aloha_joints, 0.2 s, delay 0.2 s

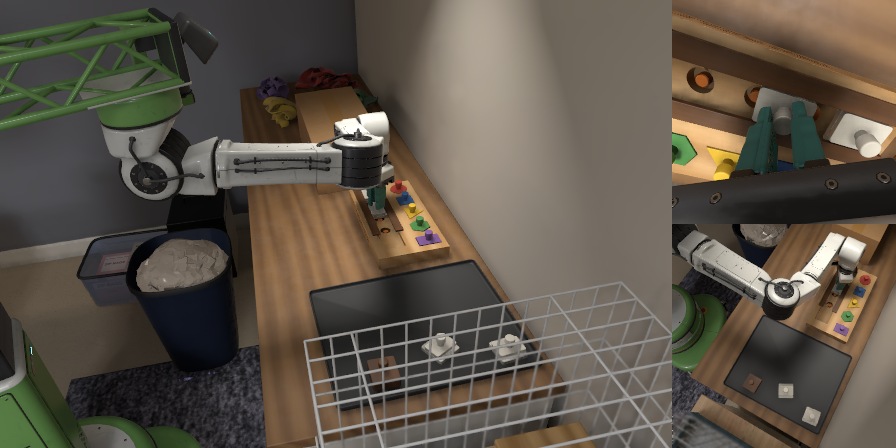R joints 29 84 -105 97 82 -76 59, 878 112 63, 0 0 -100, -17 98 0, 18. Torso joints 412. Base. Camera 213 -928 852, 38 73 -57, 86 -50 -7
[0.513, 1.468, -1.825, 1.688, 1.435, -1.332, 1.029, 0.20, 0.412, 0.000, 0.000, 0.000]

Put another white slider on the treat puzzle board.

[0.441, 1.468, -1.820, 1.623, 1.452, -1.328, 1.034, 0.31, 0.413, 0.000, 0.000, 0.000]
